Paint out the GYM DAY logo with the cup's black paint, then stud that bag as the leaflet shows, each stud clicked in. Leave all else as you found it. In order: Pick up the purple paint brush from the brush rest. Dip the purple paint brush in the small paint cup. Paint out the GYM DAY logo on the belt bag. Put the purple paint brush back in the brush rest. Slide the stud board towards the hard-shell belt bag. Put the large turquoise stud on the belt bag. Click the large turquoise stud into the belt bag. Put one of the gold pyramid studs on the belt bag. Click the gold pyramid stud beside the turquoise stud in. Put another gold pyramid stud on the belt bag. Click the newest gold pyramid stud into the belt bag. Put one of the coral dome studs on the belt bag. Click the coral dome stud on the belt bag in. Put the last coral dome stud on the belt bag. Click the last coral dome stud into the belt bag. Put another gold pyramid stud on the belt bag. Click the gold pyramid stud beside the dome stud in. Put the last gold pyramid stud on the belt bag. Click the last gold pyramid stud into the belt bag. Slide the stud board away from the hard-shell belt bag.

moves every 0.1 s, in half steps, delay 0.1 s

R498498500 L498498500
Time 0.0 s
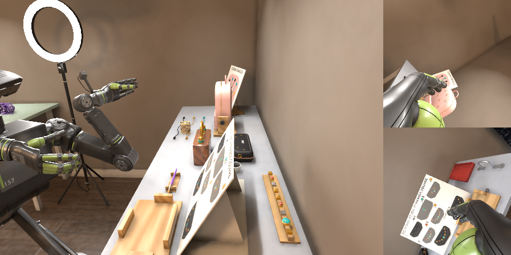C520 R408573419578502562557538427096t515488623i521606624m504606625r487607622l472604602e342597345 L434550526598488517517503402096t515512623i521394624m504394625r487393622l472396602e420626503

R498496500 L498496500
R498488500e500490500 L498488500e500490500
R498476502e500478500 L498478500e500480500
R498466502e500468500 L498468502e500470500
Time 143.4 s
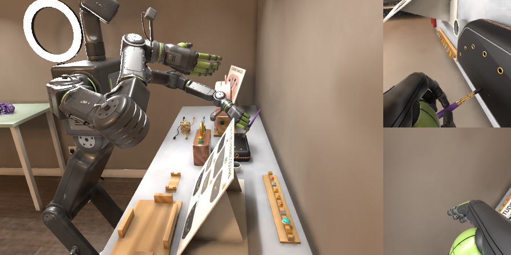C520 R508517464563502578571538441096t515488623i521606624m504606625r487607622l472604602e460542377 L562617543580558486516502599000t518464606i519446608m507455563r490457556l478458551e468561607

L496498478
L496498476
L496496476
L494496476
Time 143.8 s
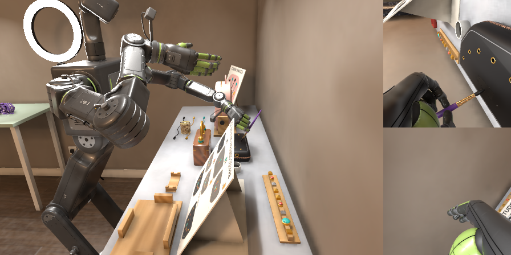C520 R508517464563502578572538441096t515488623i521606624m504606625r487607622l472604602e460542377 L562617538580558486516502599000t517464606i519446608m507455563r490457556l478458551e469561606

L496496478
L496496478
L496496480
L498496496
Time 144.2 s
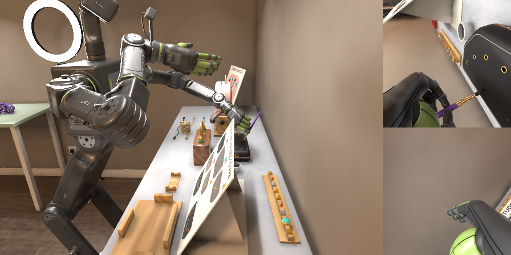C520 R508517464563502578572538441096t515488623i521606624m504606625r487607622l472604602e460542377 L561616534580558486516502599000t517464606i519446608m507455563r490457556l478458551e471561606

L498500512
L498498520
L500498522
L500498522
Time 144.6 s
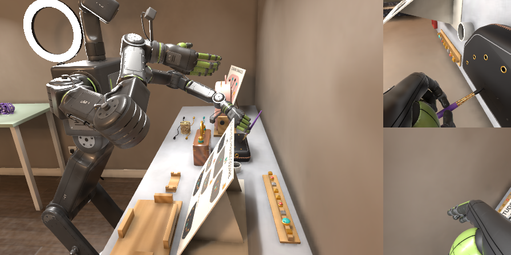C520 R508517464563502578572538441096t515488623i521606624m504606625r487607622l472604602e460542377 L561616536580558486516502599000t518464606i519446608m507455563r490457556l478458551e469561606

L500498520
L500498520e496496504
L500498520
L500496520
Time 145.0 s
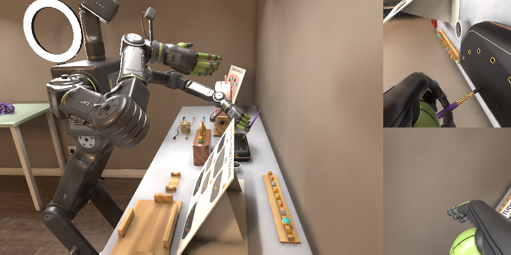C520 R508517464563502578572538441096t515488623i521606624m504606625r487607622l472604602e460542377 L562617541580558486516502599000t518464606i519446608m507455563r490457556l478458551e468561607

L500498520
L500498520
L500498520
hold
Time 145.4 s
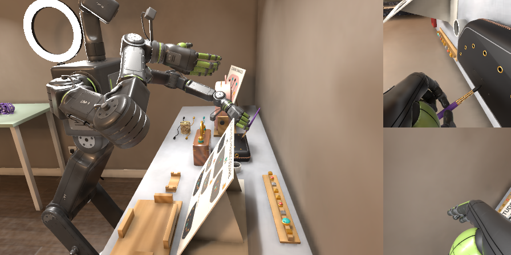C520 R508517464563502578572538441096t515488623i521606624m504606625r487607622l472604602e460542377 L562617545580558486516502599000t518464606i519446608m507455563r490457556l478458551e467561608

L498498502
hold
hold
L496498500
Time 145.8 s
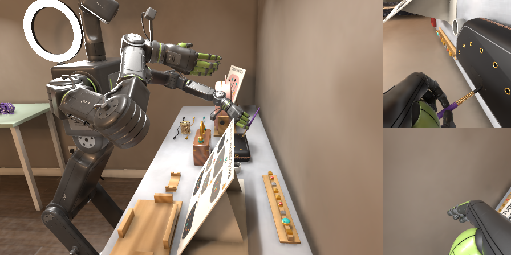C520 R508517464563502578572538441096t515488623i521606624m504606625r487607622l472604602e460542377 L562617547580558486516502599000t518464606i519446608m507455563r490457556l478458551e466561608

L494498500
L494498492
L496496480
L496496474
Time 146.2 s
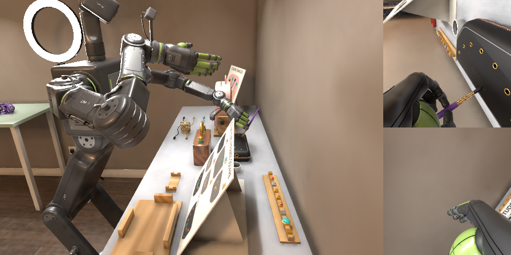C520 R508517464563502578572538441096t515488623i521606624m504606625r487607622l472604602e460542377 L562617546580558486516502599000t518464606i519446608m507455563r490457556l478458551e466561608

L496498474t502491496
L496498476
L496496476
L494498476
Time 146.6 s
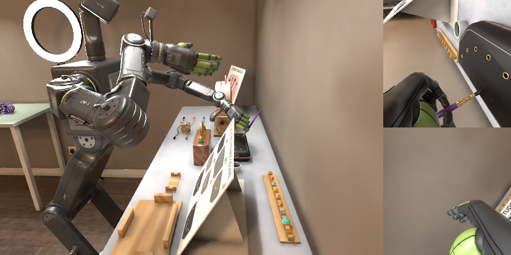C520 R508517464563502578572538441096t515488623i521606624m504606625r487607622l472604602e460542377 L561617541580558486516502599000t518464606i519446608m507455563r490457556l478458551e468561607

L494498476
L496496476
L496496476
L496498476
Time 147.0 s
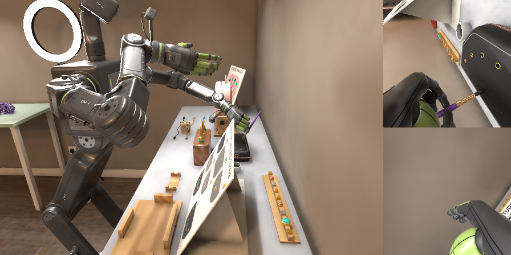C520 R508517464563502578572538441096t515488623i521606624m504606625r487607622l472604602e460542377 L561617536580558486516502599000t518464606i519446608m507455563r490457556l478458551e470561606

L496498480
L496496496
L498496512
L500498522
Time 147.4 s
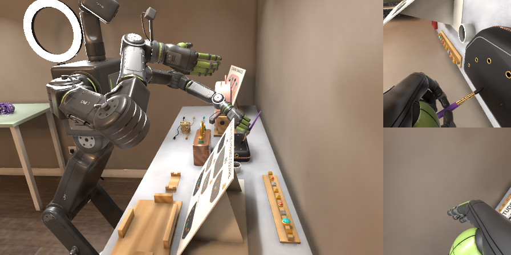C520 R508517464563502578572538441096t515488623i521606624m504606625r487607622l472604602e460542377 L560616534580558486516502599000t518464606i519446608m507455563r490457556l478458551e470561606

L500498520
L498498504
L498498484e510492496
L496498474
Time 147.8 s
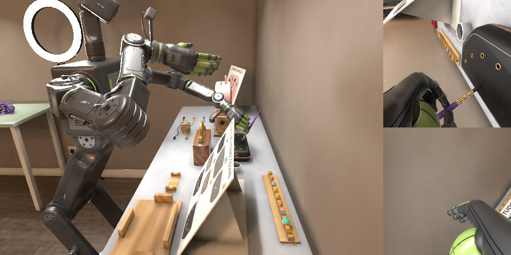C520 R508517464563502578572538441096t515488623i521606624m504606625r487607622l472604602e460542377 L561617536580558486516502599000t519464606i519446608m507455563r490457556l478458551e470561606

L496496476
L492498486
L488496498
L490498510
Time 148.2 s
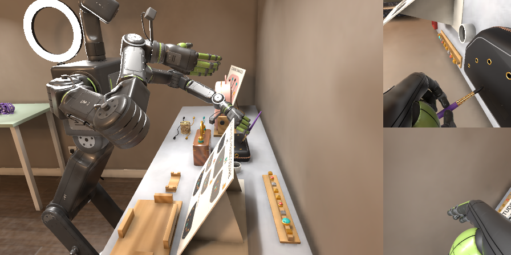C520 R508517464563502578571538441096t515488623i521606624m504606625r487607622l472604602e460542377 L560616532580558486516502599000t518464606i519446608m507455563r490457556l478458551e471560606

L496498518
L500498520
L502498518
L500498502
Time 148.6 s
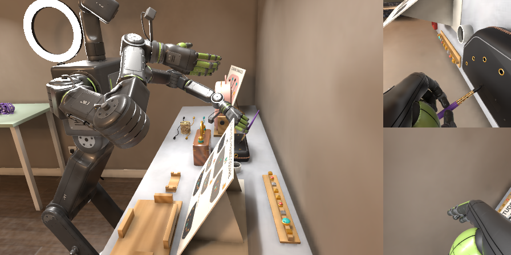C520 R508517464563502578572538441096t515488623i521606624m504606625r487607622l472604602e460542377 L559617536580558486516502599000t519464606i519446608m507455563r490457556l478458551e469560607

L496496486
L496496476
L494498476
L492498484
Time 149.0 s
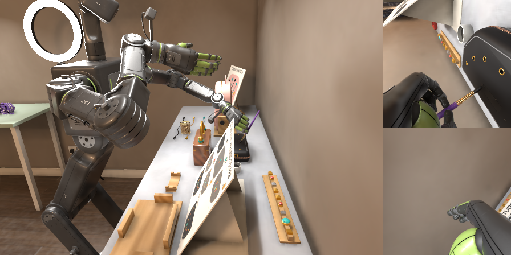C520 R508517464563502578572538441096t515488623i521606624m504606625r487607622l472604602e460542377 L559617534580558486516502599000t519464606i519446608m507455563r490457556l478458551e470560606

L490498496
L492498508
L496498518
L498498522
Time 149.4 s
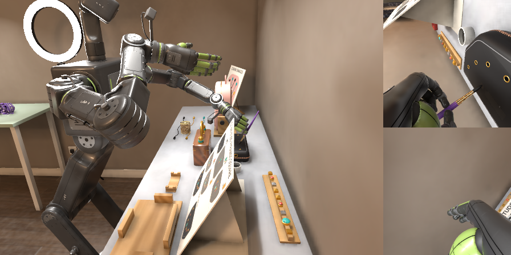C520 R508517464563502578572538441096t515488623i521606624m504606625r487607622l472604602e460542377 L558617534580558486516502599000t519464606i519446608m507455563r490457556l478458551e469560607

L500496518t500491496
L500496502
L498498486
L496498476
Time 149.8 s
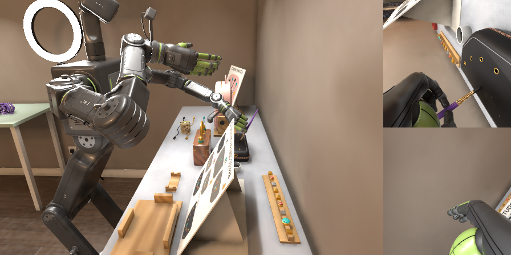C520 R508517464563502578572538441096t515488623i521606624m504606625r487607622l472604602e460542377 L558617537580558486516502599000t519464606i519446608m507455563r490457556l478458551e468560608

L494498478
L496496494
L498496512
L500498522
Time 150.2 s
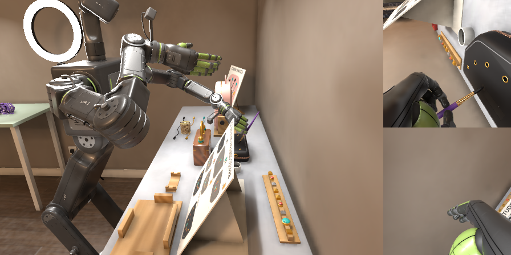C520 R508517464563502578571538441096t515488623i521606624m504606625r487607622l472604602e460542377 L558617533580558486516502599000t518464606i519446608m507455563r490457556l478458551e469560607

L500498520
L498498502
L498496484
L496496474
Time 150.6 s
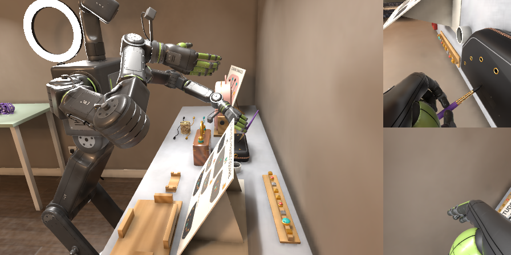C520 R508517464563502578572538441096t515488623i521606624m504606625r487607622l472604602e460542377 L558617536580558486516502599000t518464606i519446608m507455563r490457556l478458551e468560607

L496498476
L496498484
hold
hold
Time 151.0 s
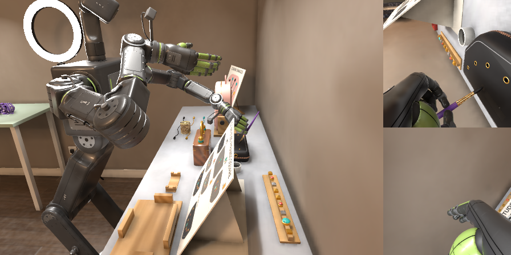C520 R508517464563502578571538441096t515488623i521606624m504606625r487607622l472604602e460542377 L558617532580558486516502599000t518464606i519446608m507455563r490457556l478458551e469560607

hold
L498480498t500492497e506480502
L496460498e506466506
L494444496500500504500t500493497i502509494e502462508
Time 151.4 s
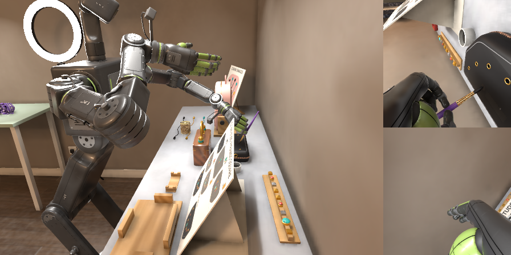C520 R508517464563502578572538441096t515488623i521606624m504606625r487607622l472604602e460542377 L558614532580558486516502599000t518464606i519446608m507455563r490457556l478458551e470556607

L488442492500498508500e500460508
L480440490496496516500e500454508
L470442486494494526500e500458506
L462442483494490532500e496468506
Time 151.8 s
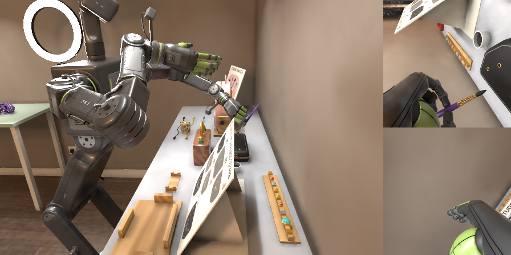C520 R508518464563502578572538441096t515488623i521606624m504606625r487607622l472604602e460542377 L554602531575565486514505599000t518464606i520446608m507455563r490457556l478458551e470547609

L458442481494488536500
L454444479495486540500
L454446477495486540500t500494498
L456454475497484538500
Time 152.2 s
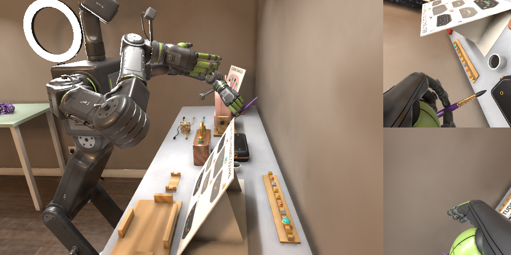C520 R508517464563502578572538441096t515488623i521606624m504606625r487607622l472604602e460542377 L545591528556583491502510599000t518464606i520446608m507455563r490457556l478458551e469542610

L456464473498480534500
L458476469502476530500t501494497
L458488467506474528500
L460500467510472526500
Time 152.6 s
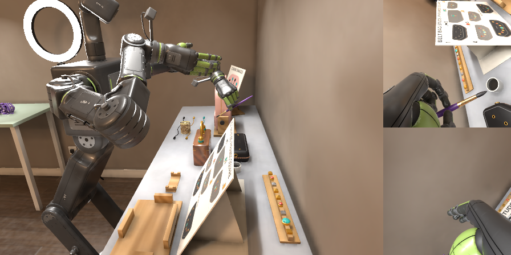C520 R508517464563502578572538441096t515488623i521606624m504606625r487607622l472604602e460542377 L535585523535594499484508598000t518465606i520446608m507455563r490457556l478458551e473539608

L462510465514468524500
L464518464516466520500
L463522462518466518500e551482455
L461524463518466516500e553482449
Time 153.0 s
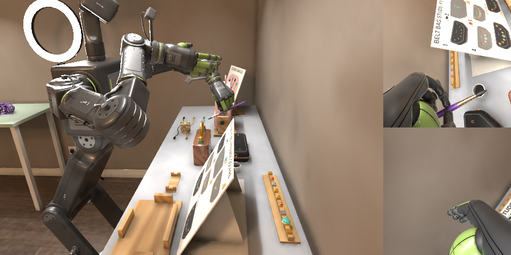C520 R508517464563502578571538441096t515488623i521606624m504606625r487607622l472604602e460542377 L527588516518597516461493592000t518465606i520446608m507455563r490457556l478458551e482536600

L461524463516466516500e553488443
L455524461512466516500e549498445
L447522459508466514500e545502443
L439516455500468512500e535502454
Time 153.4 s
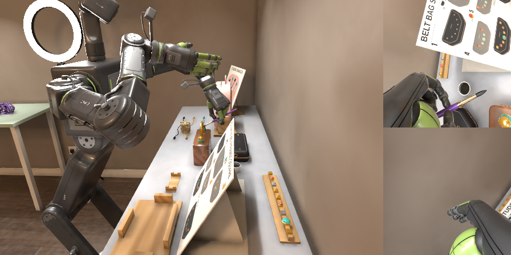C520 R508517464563502578572538441096t515488623i521606624m504606625r487607622l472604602e460541377 L517594509501596529440477577000t518465606i520446608m507455563r490457556l478458551e493535588

L431514455494470512500
L423512453488470510500
L419512449484470506500
L419518447482470504500
